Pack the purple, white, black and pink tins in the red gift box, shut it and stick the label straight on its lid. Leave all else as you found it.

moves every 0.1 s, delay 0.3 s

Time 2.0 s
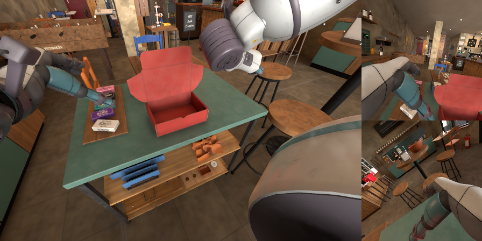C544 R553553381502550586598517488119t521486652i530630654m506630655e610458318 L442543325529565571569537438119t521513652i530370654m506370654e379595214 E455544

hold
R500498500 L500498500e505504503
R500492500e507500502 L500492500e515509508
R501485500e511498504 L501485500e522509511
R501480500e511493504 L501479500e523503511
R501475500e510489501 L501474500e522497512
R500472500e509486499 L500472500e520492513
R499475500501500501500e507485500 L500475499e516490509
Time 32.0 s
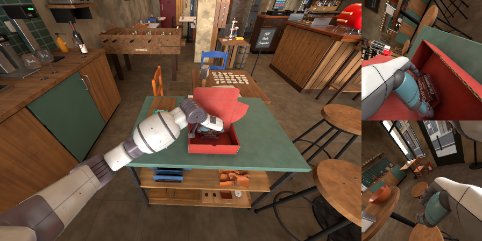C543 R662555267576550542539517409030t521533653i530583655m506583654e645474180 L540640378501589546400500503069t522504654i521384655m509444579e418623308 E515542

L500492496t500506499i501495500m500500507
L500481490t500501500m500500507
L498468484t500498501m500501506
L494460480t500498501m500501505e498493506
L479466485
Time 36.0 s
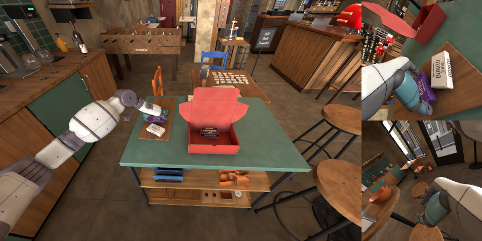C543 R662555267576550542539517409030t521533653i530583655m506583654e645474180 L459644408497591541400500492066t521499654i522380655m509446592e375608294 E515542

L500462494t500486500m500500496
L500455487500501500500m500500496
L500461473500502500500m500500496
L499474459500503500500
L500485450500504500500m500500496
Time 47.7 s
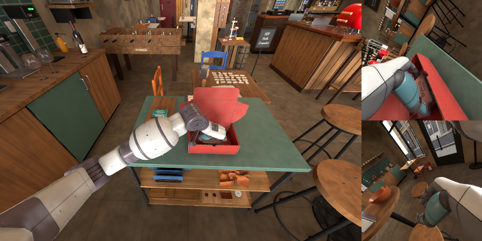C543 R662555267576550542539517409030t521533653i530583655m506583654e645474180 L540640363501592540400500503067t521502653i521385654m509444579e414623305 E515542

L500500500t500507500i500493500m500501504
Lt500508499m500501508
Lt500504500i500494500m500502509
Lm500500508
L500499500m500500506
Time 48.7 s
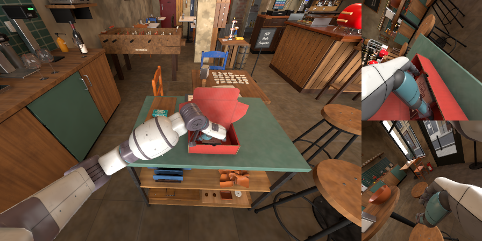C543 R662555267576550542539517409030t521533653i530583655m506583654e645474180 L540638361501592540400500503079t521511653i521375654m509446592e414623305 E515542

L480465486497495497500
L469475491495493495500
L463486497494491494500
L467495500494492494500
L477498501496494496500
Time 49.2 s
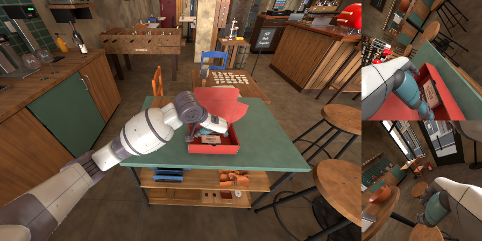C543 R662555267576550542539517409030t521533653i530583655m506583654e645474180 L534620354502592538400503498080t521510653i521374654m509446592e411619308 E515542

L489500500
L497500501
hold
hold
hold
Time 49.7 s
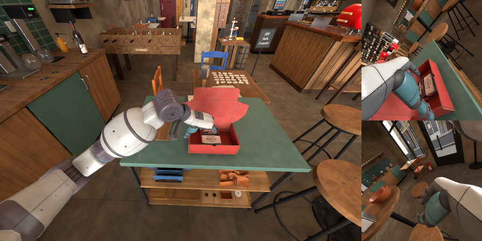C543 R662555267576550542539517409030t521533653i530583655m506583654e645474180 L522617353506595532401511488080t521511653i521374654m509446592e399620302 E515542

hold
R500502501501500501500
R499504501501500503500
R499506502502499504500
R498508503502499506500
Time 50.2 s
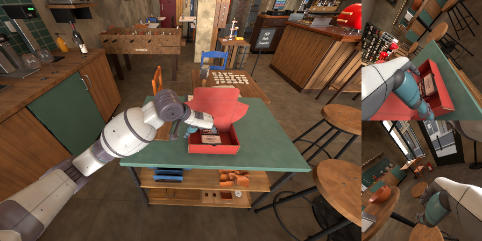C543 R662555267576550542539517409030t521533653i530583655m506583654e645474180 L522617353506595532401510488080t521511653i521374654m509446592e399619302 E515542

R497510504503499507500
R496512506504498508500
R495514507505497510500e505514489
R493515509506497512500
R491515511506497513500
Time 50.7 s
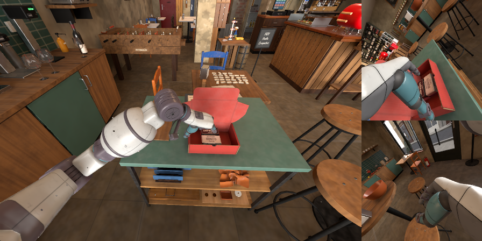C543 R661559269570555545538525411030t521533653i530583655m506583654e647478177 L522617353506595532401510488080t521511653i521374654m509446592e399619302 E515542

R489515514507496514500
R486515517508495515500
R483514520510494516500
R480513523511494517500e509528490
R474514526512494519500e510530493
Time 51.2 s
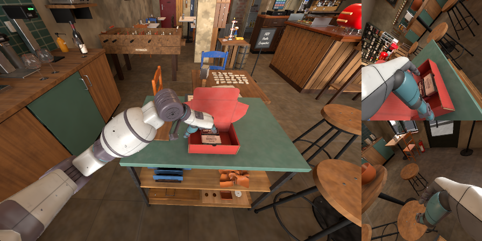C543 R655568276553564556535544417030t521533653i530583655m506583654e652488172 L522617353506595532401510488080t521511653i521374654m509446592e399619302 E515542

R467516530514495523500e511534494
R459519532515497529500e511537496
R452517534516499534500e511539498
R447510536517500536500e510539501
R444501539517501538500
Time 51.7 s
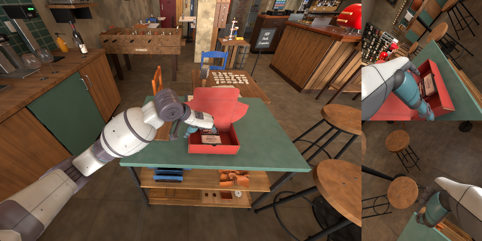C543 R640576290524563574520571433030t521533653i530583655m506583654e658504168 L522617353506595532401510488080t521511653i521374654m509446592e399619302 E515542

R443491541516502540500
R444480542516503541500
R448470542516505542500
R452461542515505543500
R458454542514506544500e505536524
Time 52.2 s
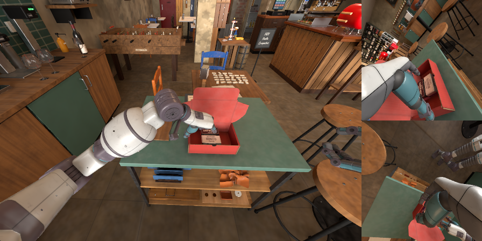C543 R609576311490542590463582457030t521533653i530583655m506583654e663527171 L522617353506595532401510488080t521511653i521374654m509446592e399619302 E515542

R466449541512507544500
R470441544512508548500e502534532
R478444543509508546500e500534537 Le502503497
R487449540505508543500e498530540
R493453539503508543500e496529543 L500501499
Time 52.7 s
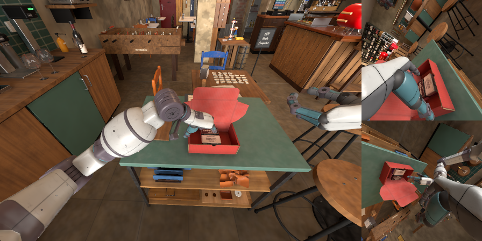C543 R587551333483508598409537481030t521533653i530583655m506583654e666547183 L522617353506595532401510488080t521511653i521374654m509446592e399619302 E515542

R497458539500508542500
R499466540497508540500
R498473541495507538500e490525550
R497482541492507537500e487523551
R495491541489507534500e486517551
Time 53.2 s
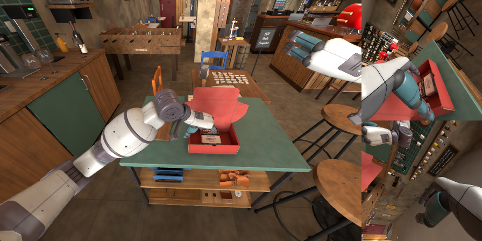C543 R582525355498497600408462497030t521533653i530583655m506583654e665561204 L522617353506595532401510488080t521511653i521374654m509446592e400620302 E515542

R492498539487507532500e485511549
R487508537484506530500
R483515534482505527500
R479523530481505524500
R475527526480505522500e483498541
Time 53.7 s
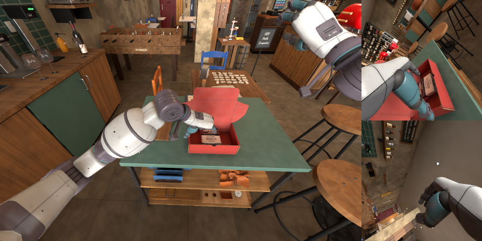C543 R580520376507520598449417520030t521533653i530583655m506583654e659569231 L522617353506595532401510488080t521511653i521374654m509446592e400621301 E515542

R473529522479505519500
R474530517479506514500
R476531512479506510500
R477531507479505508500 L500500500
R477529503480504506500
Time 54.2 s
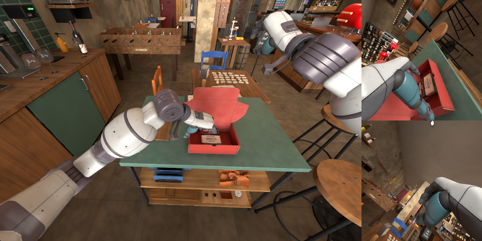C543 R567534390500555584486417554030t521533653i530583655m506583654e650568253 L522617353506595532401510488080t521511653i521374654m509446592e400620301 E515542

R477528500481504504500
R478526498483503502500
R479523495484502501500e486492520
R480520493485502501500e487491518
R482517492486502500500
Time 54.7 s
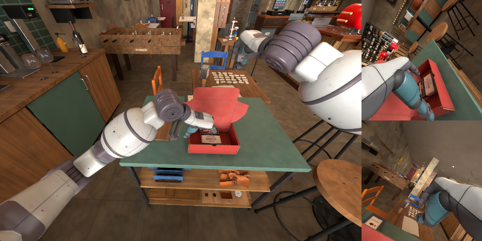C543 R555551391498581559501441581030t521533653i530583655m506583654e640567269 L522617353506595532401510488080t521511653i521374654m509446592e400620302 E515542

R484516492487501499500
R486513492489500499500
R488510493491500500500
R491508494493501500500
R493506495495501499500
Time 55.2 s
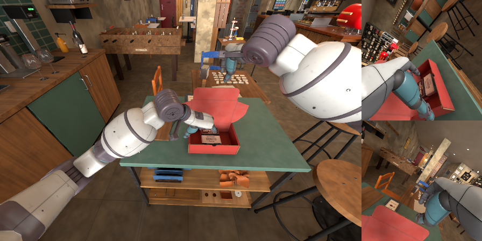C543 R546562387500592538503462592030t521533653i530583655m506583654e633564278 L522617353506595532401510488080t521511653i521374654m509446592e400620302 E515542

R495504496496500499500
R497502498
R499500499499500500500
hold
hold
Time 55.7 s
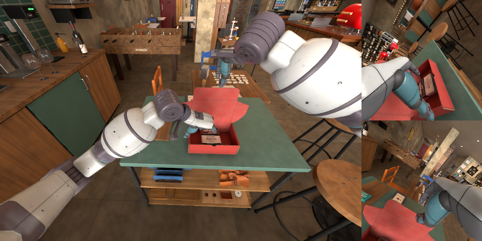C543 R541566383501596526503474596030t521533653i530583655m506583654e630563282 L522617353506595532401510488080t521511653i521374654m509446592e400620301 E515542

hold
R499509501
R498517501
R498522503
R499522504t500502500i500497500m500499500
R500522505t500505500i500494500m500496500e501508497
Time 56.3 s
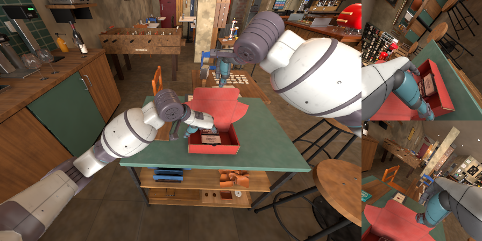C543 R541567383501597526503474597030t521533653i530583655m506583654e629564282 L522617353506595532401510488080t521511653i521374654m509446592e400620302 E515542

R500519505i500494500m500496500
R501517504t500504500i500494500m500496500
R500514503500499500500t500504500i500494500m500496500
R501508502t500504500i500494499m500496500
Rt500504500i500494499m500496500
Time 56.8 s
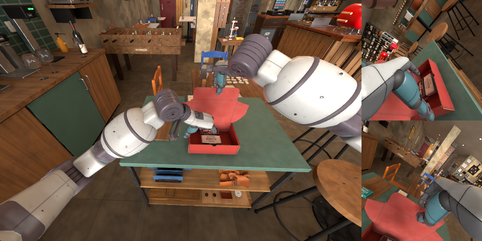C543 R540578385501597526503474597022t521537653i530578655m506580654e629569281 L522617353506595532401510488080t521511653i521374654m509446592e400620301 E515542

R500500500t500504500i500495500m500496500
Rt500504500i500496500m500496500
Rt500504500i500495500m500495500
Rt500504500m500495500
Rt500499500i500500499m500495500
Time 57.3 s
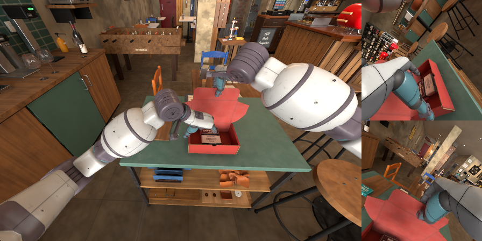C543 R540582386501597526502474597009t521543653i530569655m506574654e629571280 L522617353506595532401510488080t521511653i521374654m509446592e400620302 E515542

R500500499501500500500t500499500i500501500m500495500 L498499501499499499500t500496501i500506501
R500500498504500499500t500506498i500495498m500500499 L495498502498497497500t500492501i500509501
R500501496508500499500t501516495i500489497m500498498 L491497503496494496500t500489500i500511500
R500502494512500500500t502523492i499485494m500495497 L488495504495492495500t500490500i500510500
R500502492514500500500t503523492i499484494m500494497 L486494505495491494500t500492499i500510499
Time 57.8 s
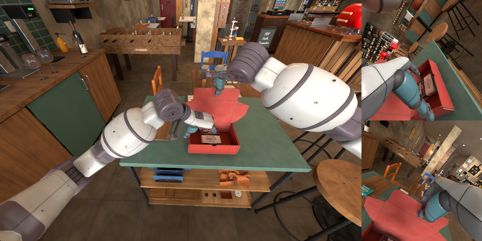C543 R540582386501596526502474596002t521544653i530567655m506567655e629571280 L522617353506595531401511487078t521510653i521376654m509446592e400620301 E515542

R500503491516500499500e509517481 L484494505494491493500t500491500i500510500
R500505490518500499500i499483493e509519479 L483494505493490492500t500490500i500510500
R499506490518500499500m501494497 L483494506493489492500t500490500i500510500
R500507490518500499500 L484495506493489493500t500490500i500510500
R500509492518500499500 L483494507494490493500t500490500i501511500
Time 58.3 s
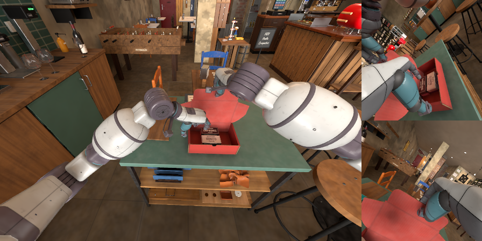C543 R540582383501589546502454589000t522548653i530566655m506567654e633578273 L515614355512596524406519472053t521494653i521394654m509446592e395622296 E515542

R500510493519500499500 L483495507494490493500t500491500i501511500
R500512493519500499500e500529476 L483495506493490493500t500490500i500505500
R500513493519500499500e499528477 L483495506493490493500t500490500i500504500
R500514494518500499500 L483494507494489493500t500500499
R501515495518500499500 L483495506493489493500t500497499i501509499m500500498
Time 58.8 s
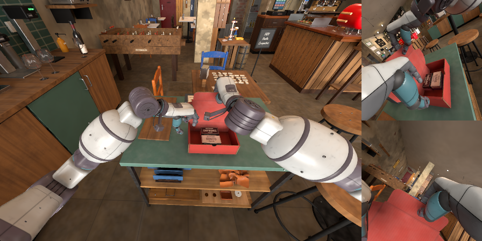C543 R540584379502569572502428569000t521548653i528566655m506567654e635591262 L507611358522596515416527452029t521478654i522411655m509446592e389624289 E515542

R501516496518500499500 L483494506493490492500t500498500i500502500m500500501
R501517500518500499500e490528481 L484496506493490493500
R501516505518500499500e487525487 L484496506494490493500t500501500i500499500
R501517510518500499500e485523493 L485495506494490493500t501495499i501506499m500499498
R501519514517500499500t502519492i501481492e483521499 L486496506494491494500t500499500i500499500m499499500
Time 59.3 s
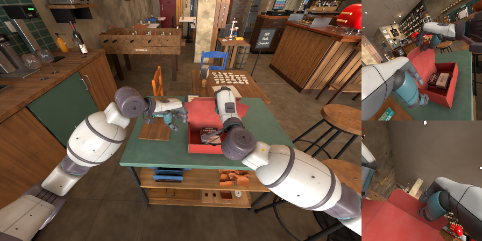C543 R540587376503542591501409542000t521549653i528567655m506568654e634605250 L498608361534594508432530433017t521470653i523419654m509446592e385627282 E515542

R501519516515500499500e483516504 L489497505496493495500t500498500i500501500
R501519516512500500500e485511507 L492498504497495497500i499497501m500500501
R499515512507500500500 L494499502498497498500
R499509507
hold
